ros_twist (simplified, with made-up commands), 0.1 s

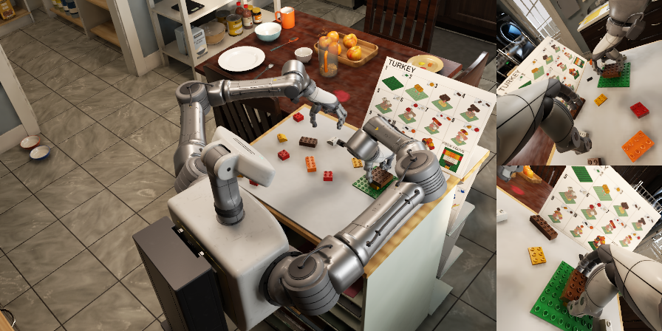R 684 108 59, 1 0 -100, 100 7 1, 58, tips 12 12 134, 26 86 135, 7 86 135, -11 46 60. L 662 329 155, 0 0 -100, -74 67 0, 68, tips 12 -8 133, 26 -92 135, 7 -92 135, -11 -43 71. Base. Camera -313 -732 1291, 38 64 -67, 80 -59 -11

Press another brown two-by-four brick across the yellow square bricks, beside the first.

right_twist: {linear: {x: 0.000, y: -0.003, z: -0.009}, angular: {x: 0.00, y: 0.00, z: 0.00}}
right_gripper: {position: 0.043}
right_thumb: {thumb_x: 0.000, thumb_y: 0.000, thumb_z: 0.000}
right_index: {index_x: 0.000, index_y: 0.000, index_z: 0.000}
right_middle: {middle_x: 0.000, middle_y: 0.000, middle_z: 0.000}
right_ring: {ring_x: 0.000, ring_y: 0.000, ring_z: 0.000}
left_twist: {linear: {x: 0.000, y: 0.000, z: 0.000}, angular: {x: 0.00, y: 0.00, z: 0.00}}
left_gripper: {position: 0.067}
left_thumb: {thumb_x: 0.000, thumb_y: 0.000, thumb_z: 0.000}
left_index: {index_x: 0.000, index_y: 0.000, index_z: 0.000}
left_middle: {middle_x: 0.000, middle_y: 0.000, middle_z: 0.000}
left_ring: {ring_x: 0.000, ring_y: 0.000, ring_z: 0.000}
cmd_vel: {linear: {x: 0.000, y: 0.000}, angular: {z: 0.00}}
